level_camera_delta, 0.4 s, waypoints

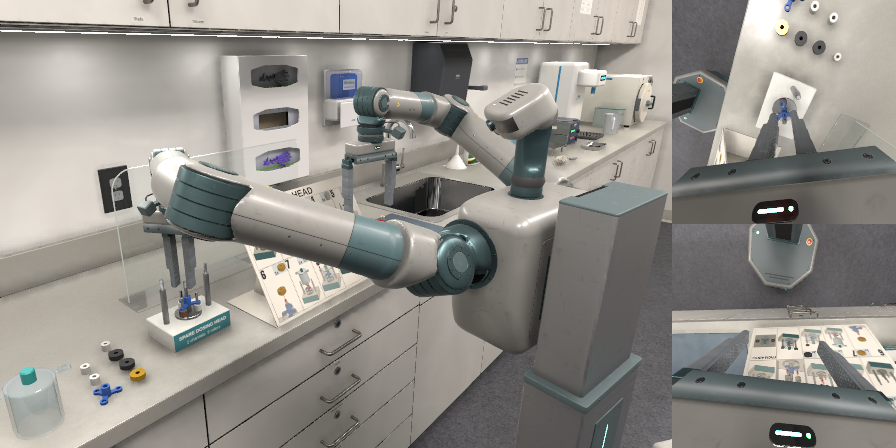R 86 380 1208, 0 100 0, -78 0 -62, 128. L -334 484 979, 0 100 0, -98 0 18, 25. Base. Camera 615, 0 34 94, 100 0 0

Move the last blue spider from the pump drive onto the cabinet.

R500500500500500500500 L500542500500500500500
